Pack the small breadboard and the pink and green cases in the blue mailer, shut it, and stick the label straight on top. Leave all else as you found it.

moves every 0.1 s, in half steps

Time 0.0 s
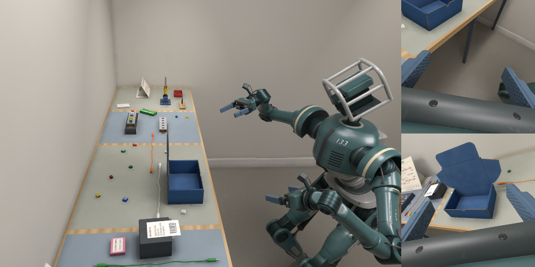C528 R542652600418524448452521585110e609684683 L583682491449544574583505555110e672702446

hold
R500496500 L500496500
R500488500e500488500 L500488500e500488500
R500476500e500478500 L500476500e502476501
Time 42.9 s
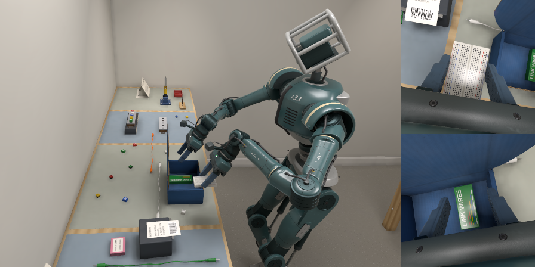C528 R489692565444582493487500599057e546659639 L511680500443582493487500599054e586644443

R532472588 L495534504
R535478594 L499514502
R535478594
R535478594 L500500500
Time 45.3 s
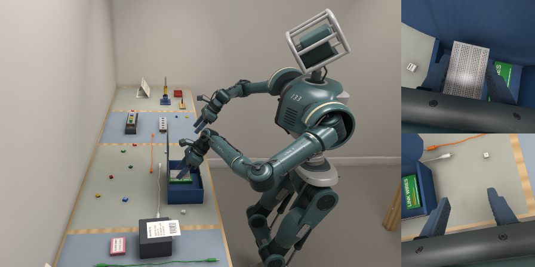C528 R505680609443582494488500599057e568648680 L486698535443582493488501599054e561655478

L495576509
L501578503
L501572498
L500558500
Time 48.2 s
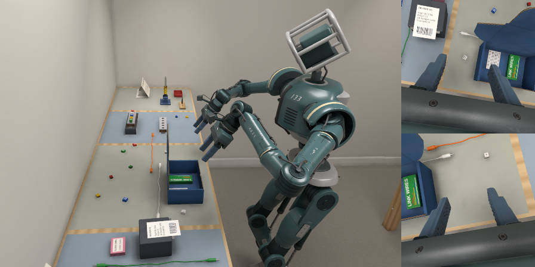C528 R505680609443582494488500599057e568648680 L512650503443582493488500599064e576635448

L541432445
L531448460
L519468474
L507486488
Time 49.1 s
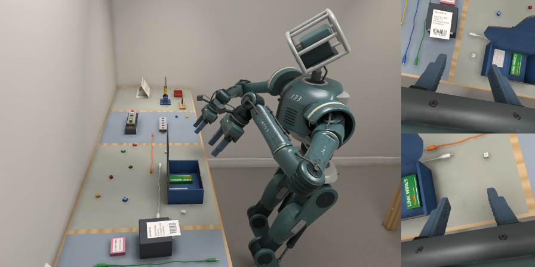C528 R505680610443582494489500599057e568648680 L518640496443582493489500599064e583629441

B508510481
B515517467
R498502499 B520523455
B524528446
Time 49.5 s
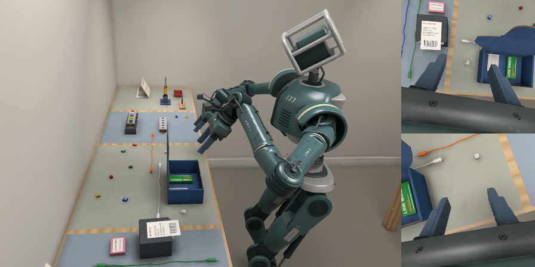C528 R504680614443582500500500600057e574648678 L504640500442582500499500600064e567629439

B526531440
B527531438
B527530439
B525528444
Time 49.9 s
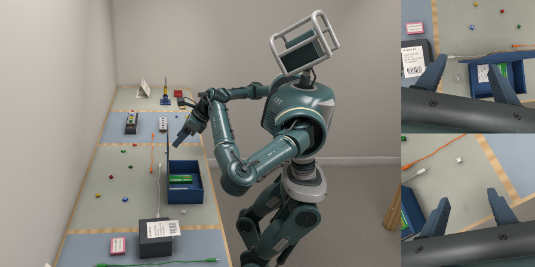C528 R505680622444582511518500598057e585648672 L484641509444582510518500598064e534629438

B521525451
B516520462
B511513474
B505505489
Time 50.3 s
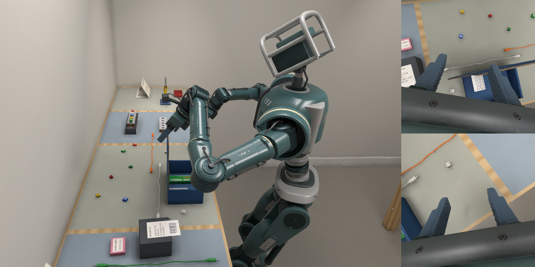C528 R505680626445582516528500596057e592648667 L473641516445582516528500596064e513629441

hold
hold
hold
hold
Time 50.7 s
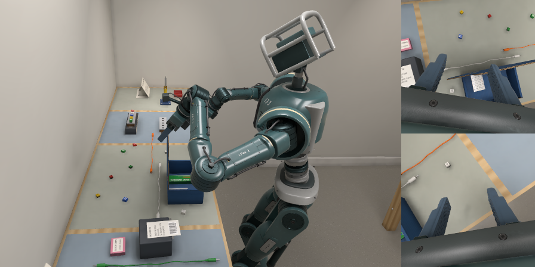C528 R505680627445582516528500596057e592648667 L473641516445582516528500596064e512629441

hold
hold
L494506490499498497530
L487516477500494496500
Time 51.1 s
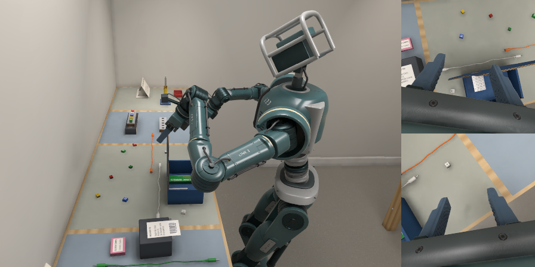C528 R505680627445582516528500596057e592648667 L472641515446583515527500596073e513629441

L476530455500488491500
L467542439499482486500
L461550429498480483500
L457554424499480481500
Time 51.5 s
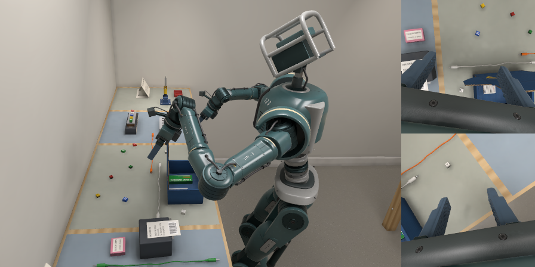C528 R505680627445582516528500596057e592648667 L465651501453588508514498599094e518631434

L458552422501478482500
L460552423500478484500
L460554423498480483500
L460556428498480483500
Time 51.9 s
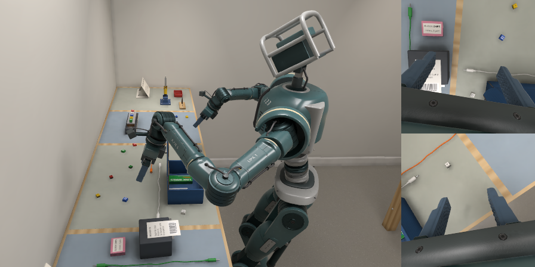C528 R505680627445582516528500596057e592648667 L456663484465594502498497600094e523632430

L462560432499482486500
L465566435500484488500
L468572442499488490500
L471578448499490493500
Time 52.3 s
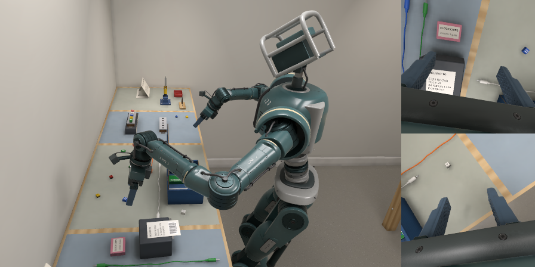C528 R505680627445582516528500596057e592648667 L448678471474597498487499599094e524634430

L473582453498492495500
L475586454498494495500
L475582459500494496500
L477574463499494497500
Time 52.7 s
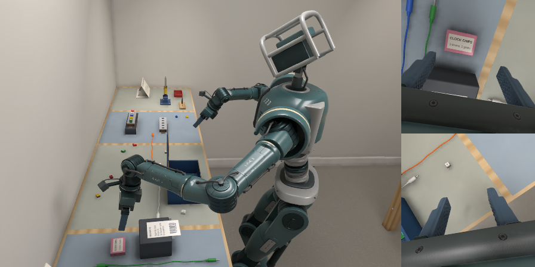C528 R505680627445582516528500596057e592648667 L443696461479598496481499598094e523639432

L483554473499496497500
L492532482
L495514493500498500500
hold
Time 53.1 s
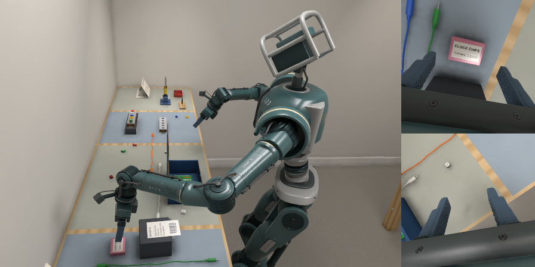C528 R505680627445582516528500596057e592648667 L441703457480598496480500598094e522642434

L500500500
hold
L500502500500500500493
L498512499
L496528498
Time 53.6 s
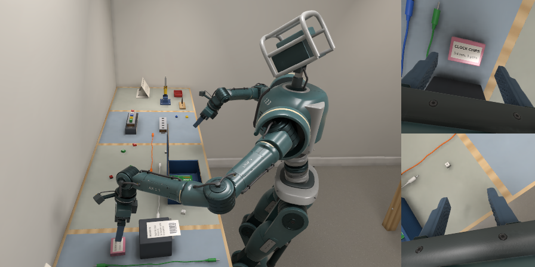C528 R505680627445582516528500596057e592648667 L441704457480598496479500598087e522643434

L492550498
L490566497
L492564498
L496552498499502502500
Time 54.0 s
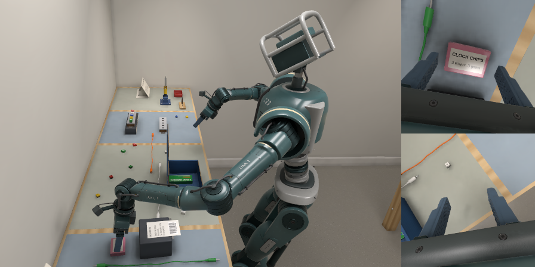C528 R505680627445582516528500596057e592648667 L439716457480598496480500598087e521647438

L496540498
L496532498
L497518501
hold
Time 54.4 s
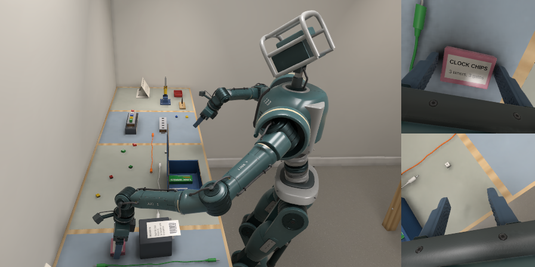C528 R505680627445582516528500596057e592648667 L438723456479598496480500598087e520650441

hold
L500498500500500500481
hold
hold
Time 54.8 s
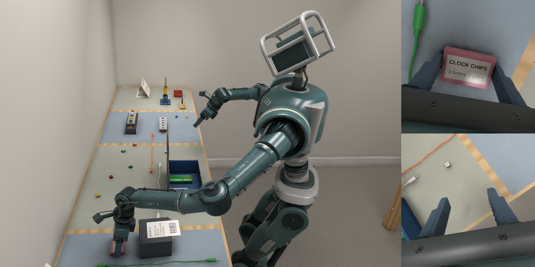C528 R505680627445582516528500596057e592648667 L438723457479598496480500598072e520650441

hold
L501500498500500500494
hold
L500498500
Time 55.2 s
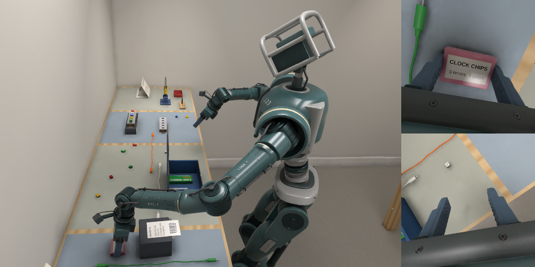C528 R505680627445582516528500596057e592648667 L438723456479598496480500598071e520650441

L499486502
L500468500e500480488
L500440500
L502418501
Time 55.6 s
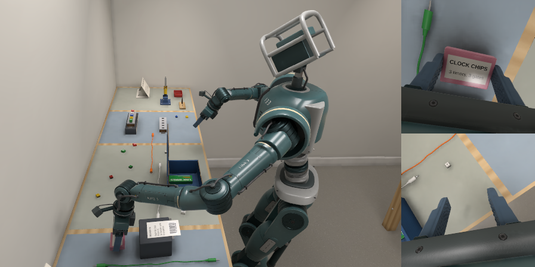C528 R505680627445582516528500596057e592647667 L438713457479598496480500598071e520647438

L502404501
L501400503
L507402513502504501500
L515408526501508503500
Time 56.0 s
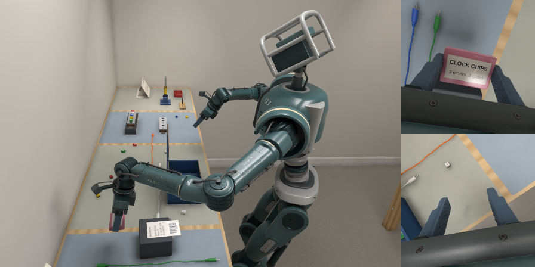C528 R505680627445582516528500596057e592648667 L439694458478598496482500598071e521639434

L524416540499510506500
L530422553500514509500
L535426560502516508500
L537428561502518508500
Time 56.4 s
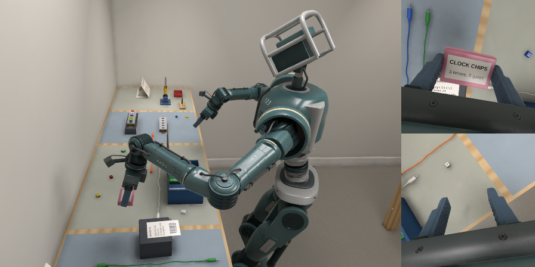C528 R505680627445582516528500596057e592648667 L447675470472596499493499600071e524634430

L539428562501518510500
L539428562500518509500
L539432567500518509500
L540436572501518510500
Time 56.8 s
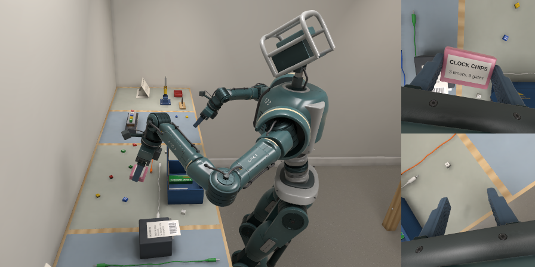C528 R505680627445582516528500596057e592648667 L454661483465594503505499600071e523631430

L545444572502516508500
L546450575501516507500e475488521
L548454579500516509500
L548458579500516509500
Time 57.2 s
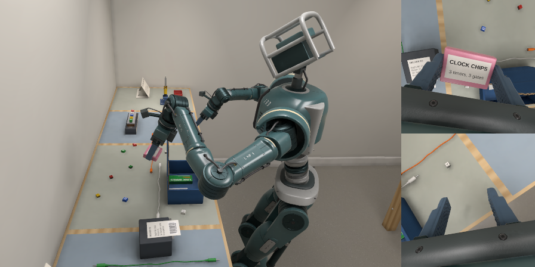C528 R505680627445582516528500596057e591648667 L466648502459591508519500598071e518629434

L548460579502516508500
L543466571501514507500
L533474552502510505500
L520484531501506503500e487490516
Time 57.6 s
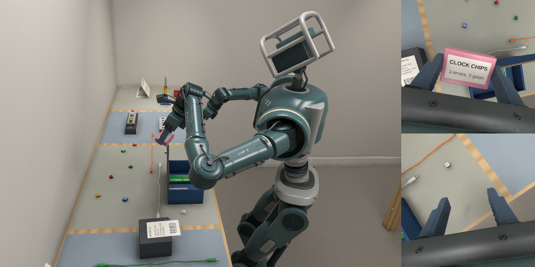C528 R505680627445582516528500596057e591648667 L474642515455588513528500596071e511628442

L510494515e494490506
L502498505500502500500
hold
hold
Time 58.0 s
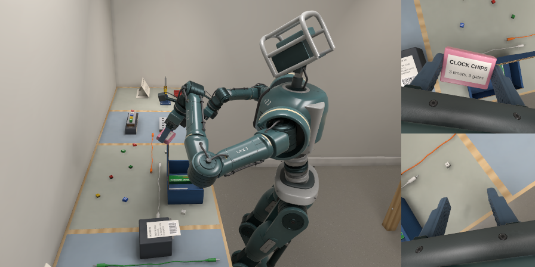C528 R505680627445582516528500596057e592648667 L475641516455588514529500596071e510627443

B499499501
B496496508
B491489522
B486482537
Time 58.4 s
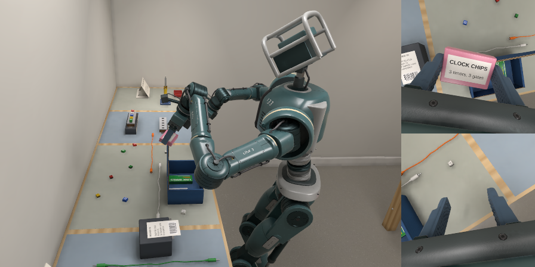C528 R505681624445582514524500597057e590648668 L479641513455588512525500597071e516627442

B481475549
B476470559
B474467565
B474466566
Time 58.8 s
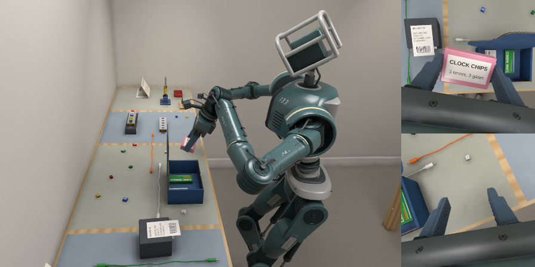C528 R504680615443582504506500600057e581648673 L499641501453588503507500600071e546627438

B475467565
B478471558
B481476549
B486482537
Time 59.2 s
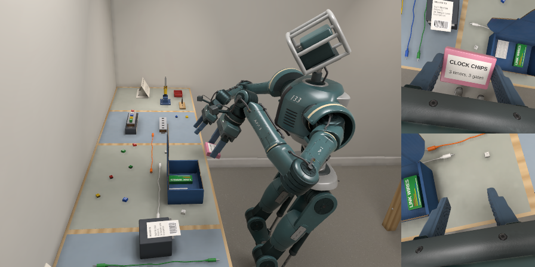C528 R505680607443582494489500599057e570648677 L519641494453588495490500599071e578627439

B491489522
L498502499
hold
hold
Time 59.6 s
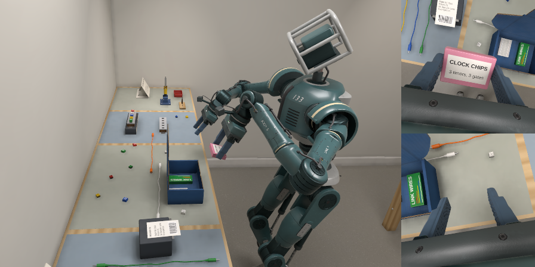C528 R505680606443582493487500599057e567648678 L522641493453588494487500599071e585627441

hold
hold
R500500500500500500519 L496508511
L489520524499500497500
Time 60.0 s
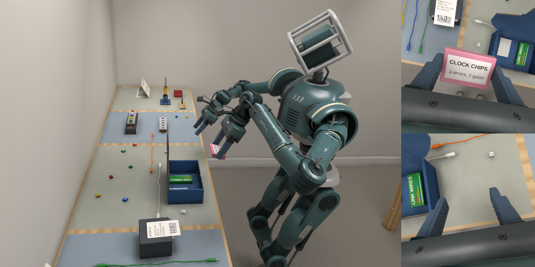C528 R505680606443582493487500599068e567648678 L521643494454588494488500599071e584627441

L481536544501500494500
L473548563502500492500
L469556574502500492500
L467560578500500491500
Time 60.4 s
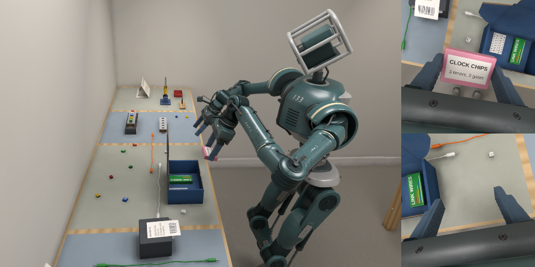C528 R505680606443582493487500599076e567648678 L515653508460591495487500599071e574631450

L466562579500500491500
L467560578502500492500
L466560579502500492500
L466562579502500492500
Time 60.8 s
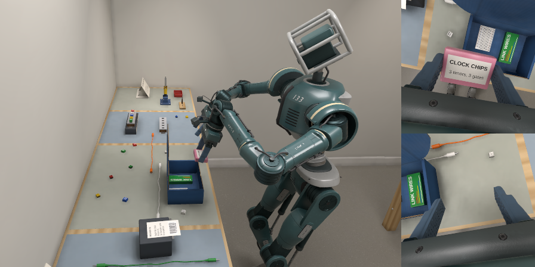C528 R505680606443582493487500599076e567648678 L507667525466594495487500599071e562637464

L467560578502502492500
L466560579502502492500
L467560578502500492500
L467560578502500492500
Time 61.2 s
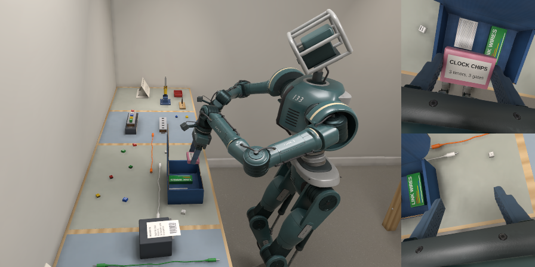C528 R505680606443582493487500599076e567648678 L500681543473596496487500599071e555642481

L467560578502500492500
L469562574501500494500
L474566561501500494500
L480570546
